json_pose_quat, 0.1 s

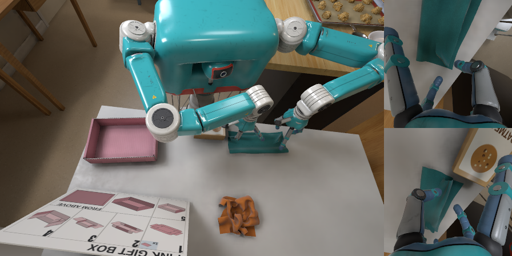R 315 85 828, 0 0 -100, -86 51 0, 36, tips 0 -25 123, 96 0 108, 0 25 123, -96 0 109. L 324 280 826, 0 1 -100, -53 -85 -1, 36, tips 0 25 123, 96 0 109, 0 -25 123, -97 0 108. Base. Camera 620 -178 1488, -46 10 -88, 13 99 5
{"right": {"position": [0.315, 0.085, 0.828], "rotation": [0.001, 0.497, -0.868, -0.001], "gripper": 0.036, "thumb": [0.000, -0.025, 0.123], "index": [0.096, 0.000, 0.108], "middle": [0.000, 0.025, 0.123], "ring": [-0.096, 0.000, 0.109]}, "left": {"position": [0.324, 0.280, 0.826], "rotation": [0.006, -0.962, 0.273, 0.003], "gripper": 0.036, "thumb": [0.000, 0.025, 0.123], "index": [0.096, 0.000, 0.109], "middle": [0.000, -0.025, 0.123], "ring": [-0.097, 0.000, 0.108]}, "base": [0.000, 0.000, 0.000]}

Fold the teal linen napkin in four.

{"right": {"position": [0.312, 0.087, 0.827], "rotation": [0.001, 0.425, -0.905, -0.001], "gripper": 0.037, "thumb": [0.000, -0.026, 0.123], "index": [0.097, 0.000, 0.109]}, "left": {"position": [0.322, 0.281, 0.824], "rotation": [0.003, -0.975, 0.222, 0.001], "index": [0.095, 0.000, 0.109], "ring": [-0.096, 0.000, 0.108]}}
